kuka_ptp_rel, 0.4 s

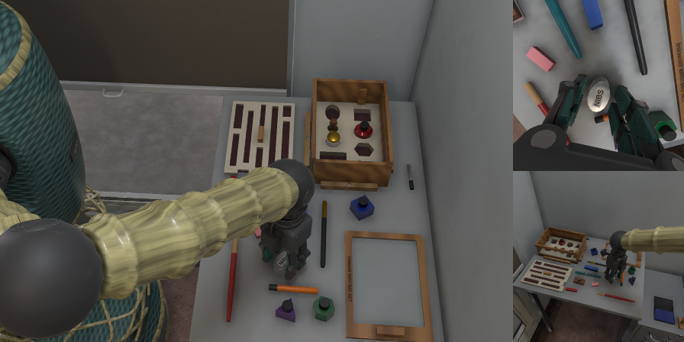R joints 139 38 32 121 -64 -55 7, 623 -209 34, 0 0 -100, 74 -67 0, 44. Torso joints 481. Camera 592 -820 1074, -2 62 -78, 100 1 -1

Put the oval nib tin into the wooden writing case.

PTP_REL {A1 0.02, A2 0.00, A3 -0.09, A4 0.13, A5 -0.34, A6 0.30, A7 -0.10}
GRIP(3.7)
